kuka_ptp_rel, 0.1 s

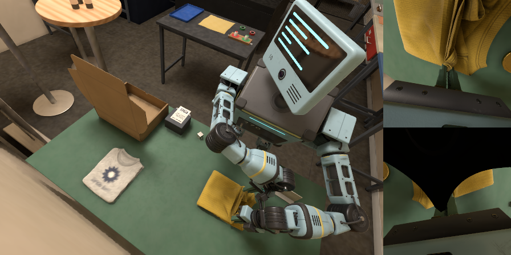R joints 128 -13 -104 89 91 -100 99, 401 66 51, 18 -40 -90, 0 -91 40, 4. L joints 104 33 -75 98 82 -74 -117, 550 69 50, 11 -40 -91, 0 92 -40, 5. Torso joints 354. Base. Camera 804 -106 900, -54 -23 -81, -51 86 10

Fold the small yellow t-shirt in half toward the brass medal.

R: PTP_REL {A1 -0.23, A2 0.33, A3 0.19, A4 0.19, A5 -0.12, A6 0.45, A7 0.22}
R: GRIP(3.4)
L: PTP_REL {A1 0.22, A2 -0.25, A3 -0.28, A4 -0.24, A5 -0.08, A6 -0.55, A7 0.13}
L: GRIP(4.2)
